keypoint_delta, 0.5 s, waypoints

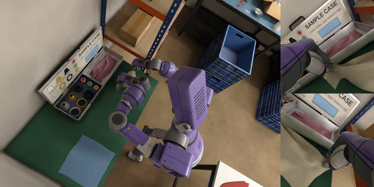R 225 1087 669, -8 100 6, -83 -10 54, 0, tips 15 38 125, 16 53 126, 6 45 63, -10 43 56. L 132 1042 532, -17 98 10, 85 20 -49, 0, tips 18 -41 124, 22 -54 127, 5 -49 124, -13 -47 121. Base. Camera 1175, 23 89 39, 97 -25 0

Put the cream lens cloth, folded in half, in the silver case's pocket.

R500458514480499512479495511t504531485i506469484m500500500r499500500 L500500500t504457473i496530484m500511494 B500500500
